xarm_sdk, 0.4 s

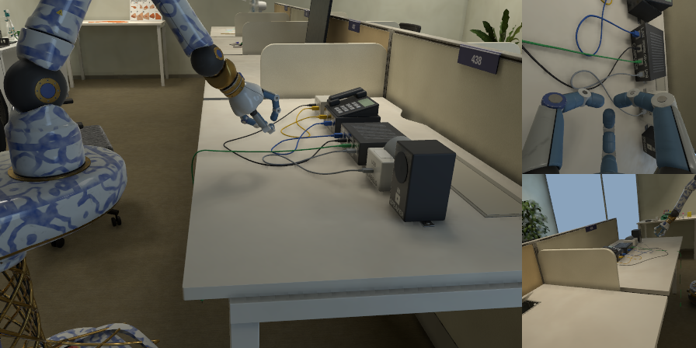R 569 -153 871, 70 -13 -71, 18 -92 35, 16, tips 0 -16 132, 14 8 133, -14 8 133. Base. Camera -260 -949 1195, 65 66 -37, 71 -70 0
arm.set_servo_cartesian([568.8, -152.8, 871.5, 153.4, -37.9, 28.2])
arm.set_gripper_position(95)
arm.move_thumb(0.0, -16.0, 132.2)
arm.move_index(13.6, 8.0, 132.7)
arm.move_middle(-14.0, 8.0, 132.8)
base.move(0.0, 0.0, 0.0)

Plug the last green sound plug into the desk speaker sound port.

arm.set_servo_cartesian([566.5, -146.0, 870.7, 152.1, -37.1, 29.8])
arm.set_gripper_position(98)
arm.move_thumb(0.0, -16.4, 132.4)
arm.move_index(14.3, 8.1, 132.9)
arm.move_middle(-14.6, 8.0, 132.4)
base.move(0.2, 0.3, 0.0)
